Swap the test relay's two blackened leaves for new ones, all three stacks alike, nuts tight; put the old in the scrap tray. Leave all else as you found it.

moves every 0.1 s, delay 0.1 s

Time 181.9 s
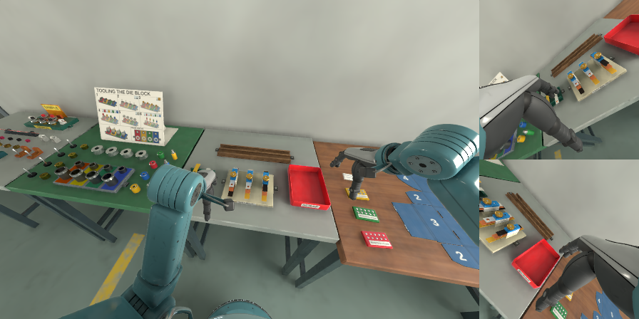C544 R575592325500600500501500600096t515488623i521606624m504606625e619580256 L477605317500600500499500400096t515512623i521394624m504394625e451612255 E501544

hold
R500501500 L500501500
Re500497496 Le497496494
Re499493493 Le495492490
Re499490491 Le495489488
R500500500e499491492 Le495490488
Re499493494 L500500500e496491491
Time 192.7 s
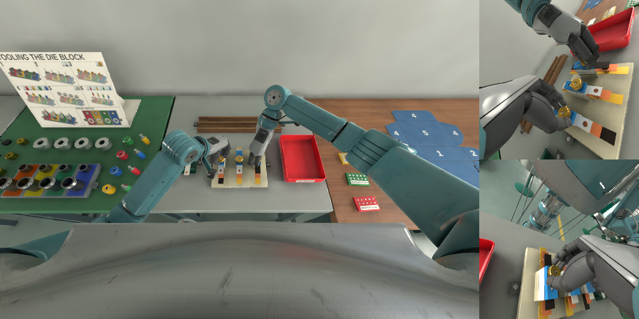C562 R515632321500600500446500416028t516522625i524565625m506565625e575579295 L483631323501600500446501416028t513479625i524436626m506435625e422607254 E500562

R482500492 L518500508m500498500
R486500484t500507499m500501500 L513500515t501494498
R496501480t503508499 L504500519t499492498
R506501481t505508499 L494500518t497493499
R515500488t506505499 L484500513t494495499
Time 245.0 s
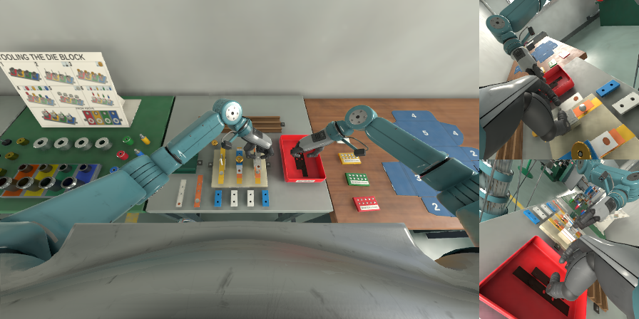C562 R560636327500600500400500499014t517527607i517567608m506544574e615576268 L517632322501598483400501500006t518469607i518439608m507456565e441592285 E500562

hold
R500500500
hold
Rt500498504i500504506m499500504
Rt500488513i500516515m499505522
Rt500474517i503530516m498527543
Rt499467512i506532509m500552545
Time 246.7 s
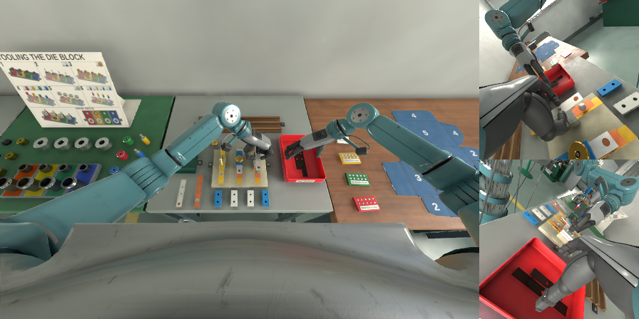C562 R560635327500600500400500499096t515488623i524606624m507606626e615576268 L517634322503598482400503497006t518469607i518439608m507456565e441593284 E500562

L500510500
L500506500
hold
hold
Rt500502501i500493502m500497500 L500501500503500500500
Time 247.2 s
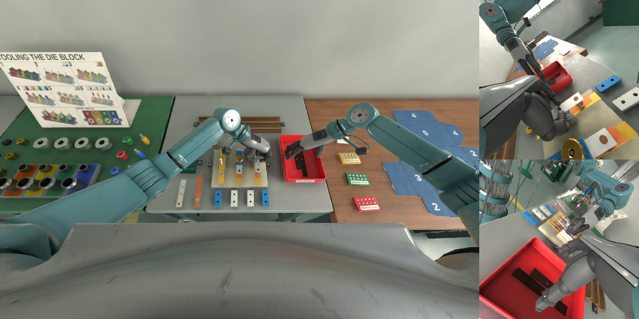C562 R560635327500600500400500499096t515488623i524606624m507606626e615576268 L517638322503598482400503497006t518469607i518439608m507456565e441594283 E500562

Rt500508501i500487501m500492499 L500503500505499500500t501498499i500503499m500499500
Rt500512501i500485501m500488500 L500503499504499500500t500499500i500501500
Rt500513501i500489500m500488500 L500502499t500501500i500499500m500501500
Ri500489500m500487500 Lt500502500m500501500
Ri500488500m500488500 Lt500503500i500497499
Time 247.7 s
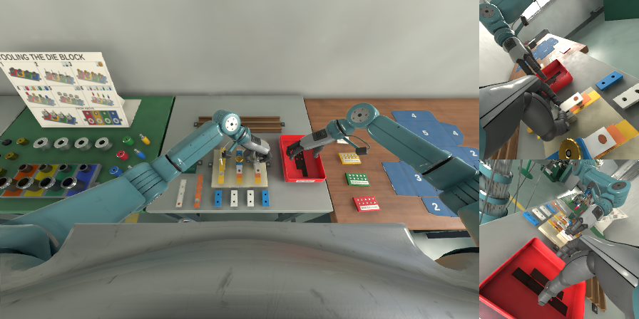C562 R560635327500600500400500499079t515499626i524590625m507595625e615576268 L517640322503599487400503497006t518469607i518439609m507456565e440595282 E500562

Rt500503498i500488500m500488500 Lt500503500i500497500
R500499500t500507499i500488500m500488500 L500499500t499503500i499495500m500500501
R500492500t500510500i500495500m500488500 L500492500t499501500m500500505
R499484500t500511500i500495500m500495500 L499484500m500500506
R496479497t500511500i500497500m500495500 L496479498m500500506
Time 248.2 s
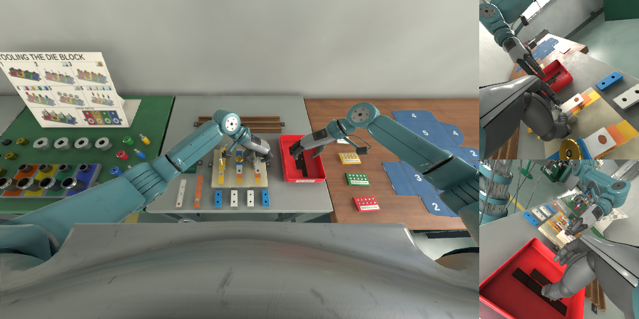C562 R560634327500600500400500499050t515510624i524573626m507576625e615575268 L517638322503599487400503497012t517473607i518434608m507457566e439595282 E500562

R490478493t500510500m500497500 L489479495t500500499i500500499m500500505
R478486484500501500500t500501500i500497500m500496500 L475487489
R466495475500502500500t500501500i500499500m500499500 L462495483500501499500e465510482
R456500468500502500500t500501500 L451500479501501498500
R452500465500502500500t500507499i500498499m500498499 L445500476
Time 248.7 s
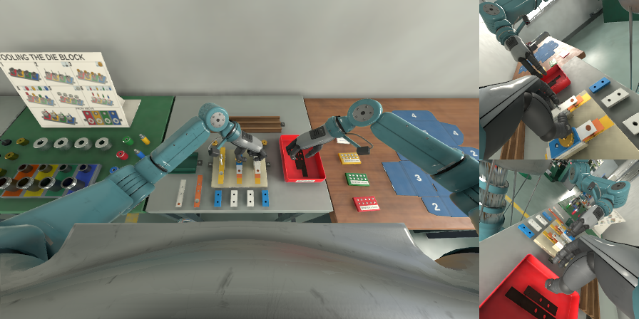C562 R551626320500600500400500500036t515519625i524569626m506570625e617574266 L507630317504599488400503497012t517473606i517433607m507457573e429596279 E500562

R450500464500502500500t500503500i500501500m500499500 L444500475500500499500
R450500464500502501500t500502500m500500501 L444500475m500499501
R450500464499502501500m500501500 L444501475500501499500
R451501465499502500500m500501500 L445502476500501499500
R458508469500502500500 L453508480
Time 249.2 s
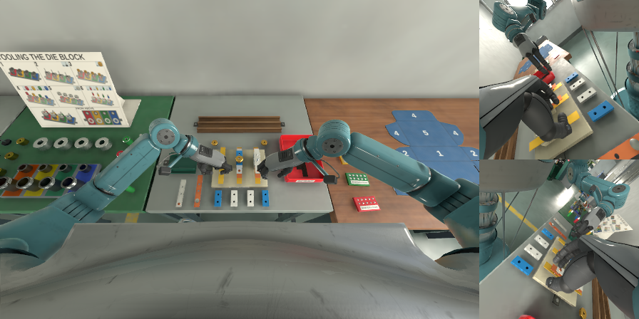C562 R525626301500600500400500504032t515523624i524570625m506570626e610582267 L477630304506599490400506498013t517473606i517433607m507456574e401596261 E500562

R467516476500502500500 L463517484
R481529486 L478530490500500500500e491499478
R492538494 L490539496
R498534498 L497534499
R500523499 L500523500
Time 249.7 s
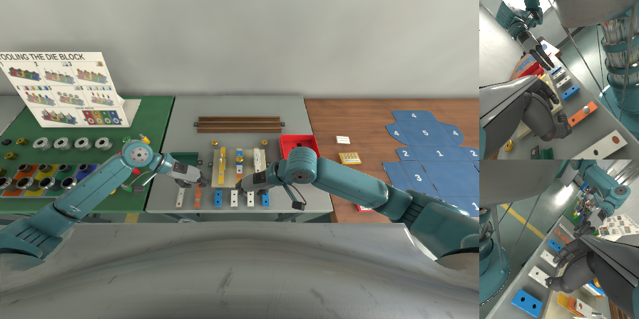C562 R510637290501600500400501507032t515523624i524570625m506570625e600593264 L460642297507599490400507498013t517473606i517433607m507456574e391592247 E500562

R500512500 L500511500
hold
hold
hold
R500505500
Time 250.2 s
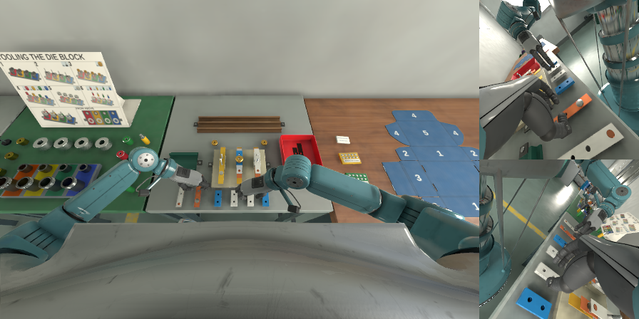C562 R510644289501600500400501507032t515523624i524570625m506570625e599594262 L460648297507599490400507498013t517473606i517433607m507456574e392594247 E500562

R500510500501501501500
R500512500
R500512500t500503500i500497500m500497500
R500509500t500505500i500495500m500495500
R500505500t500505500i500495500m500495500 L500501500
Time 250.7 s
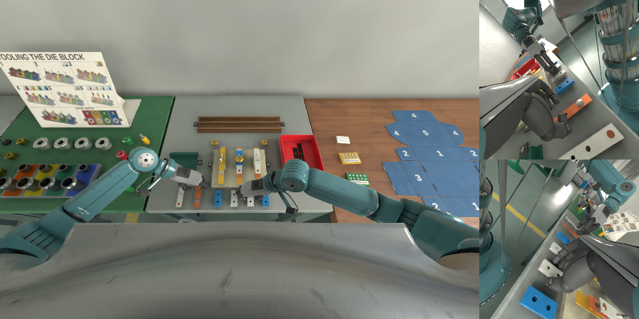C562 R510649290500600500400500507029t515525624i524569626m506569625e599595261 L460648297507599490400507498013t517473606i517433607m507456574e392594247 E500562

R500502500t500505500i500495500m500495500
Rt500505500i500495500m500495500
Rt499500500i500494500m500499500
Rt500504499i500498499m500499499
Rt500508498i500498499m500497499
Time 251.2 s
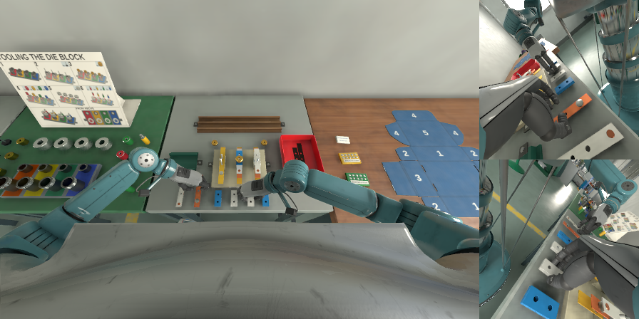C562 R510650290500600500400500507022t515527625i524563626m507564626e599596260 L460648297507599490400507498013t517473606i517433607m507456574e392594247 E500562

R500499500t501509498m500497499
R500492500t501509498i499497499m500496499
R500482500i499496499
R500469500
R499460502
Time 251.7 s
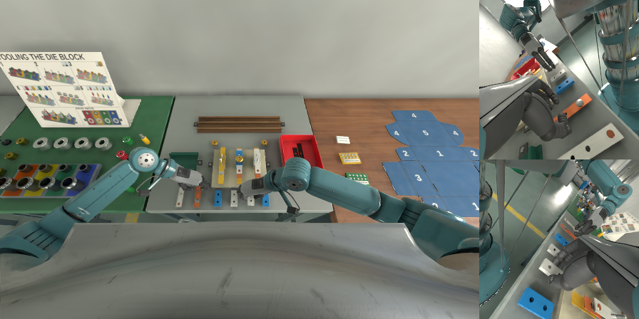C562 R510644289500600501400500507020t515529625i524563626m507564626e599595261 L460648297507599490400507498013t517473606i517433607m507456574e392594247 E500562

R493458509
R486462518
R475474532499499500500 L500500500
R466488543
R462496548500499500500
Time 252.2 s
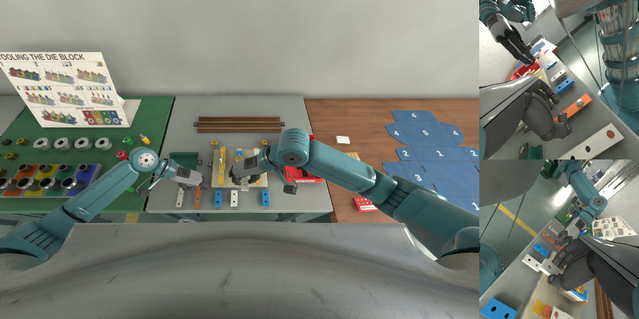C562 R501626300500600500400500507020t515529625i524563626m507564626e593592273 L460648297507599490400506498013t517473606i517433607m507456574e392594247 E500562

R461499549
R464500545501499500500
R470500538501499500500
R480502525
R490504513
